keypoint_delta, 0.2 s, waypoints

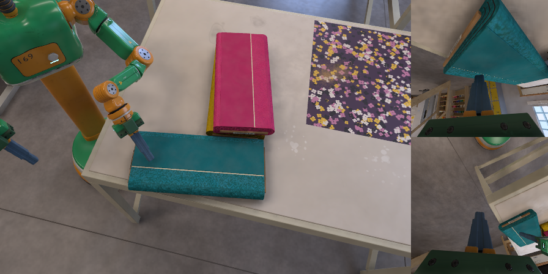R -489 770 325, 37 91 -15, 70 -17 69, 0. L -163 813 354, 47 68 -56, 78 -2 63, 0. Camera 1672, 1 89 46, 100 -1 0

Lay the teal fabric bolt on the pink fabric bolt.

R501501499499500501499500501 L548500493513501513508501505
